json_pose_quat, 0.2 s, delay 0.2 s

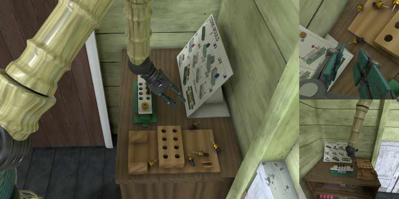R 639 -498 957, 11 -65 -75, -58 58 -58, 30. Base. Camera -162 -662 1852, 63 22 -74, 33 -94 0
{"arm": {"position": [0.639, -0.498, 0.957], "rotation": [0.057, 0.304, -0.886, 0.347], "gripper": 0.030}, "base": [0.000, 0.000, 0.000]}

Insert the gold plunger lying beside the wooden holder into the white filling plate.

{"arm": {"position": [0.633, -0.553, 0.936], "rotation": [0.138, 0.023, -0.969, 0.206]}}
